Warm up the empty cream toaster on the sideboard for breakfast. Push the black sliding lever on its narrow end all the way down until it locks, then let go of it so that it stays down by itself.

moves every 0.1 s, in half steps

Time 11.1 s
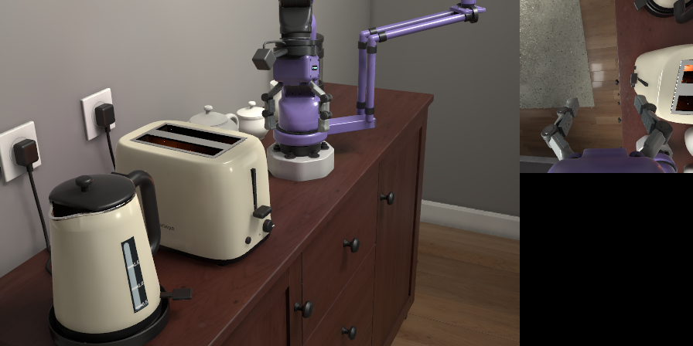C524 R512593497499597476414511549082

done
